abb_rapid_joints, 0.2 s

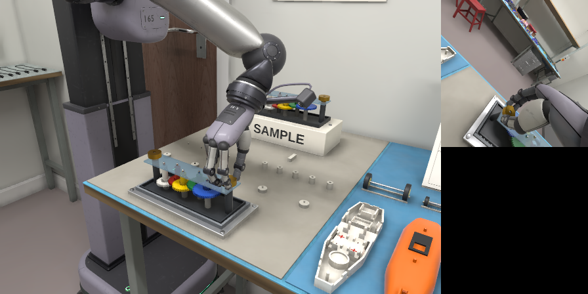R joints 102 29 44 77 86 82 -39, 544 -253 78, 0 0 -100, -9 -100 0, 17, tips 14 25 104, 21 53 105, 5 55 105, -8 36 47. Torso joints 791. Base. Camera 822 -649 342, -55 73 -40, 80 60 0
MoveAbsJ [102.1,29.2,43.8,76.8,85.8,81.8,-38.6], vmax, fine, tool0;
g_MoveTo 16.7;
Set_thumb [13.9,24.7,104.2];
Set_index [20.6,52.9,105.3];
Set_middle [4.6,55.1,104.9];
Set_ring [-8.4,35.9,47.1];
Set_torso [791.1];
Set_base [0.0,0.0,0.0];

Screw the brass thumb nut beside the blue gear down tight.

MoveAbsJ [100.3,27.8,45.0,72.1,90.0,85.0,-35.0], vmax, fine, tool0;
g_MoveTo 1.6;
Set_thumb [15.0,41.5,98.5];
Set_index [18.9,45.3,103.0];
Set_middle [4.5,47.4,102.1];
Set_ring [-8.3,35.5,47.1];
Set_base [0.0,-0.1,0.0];
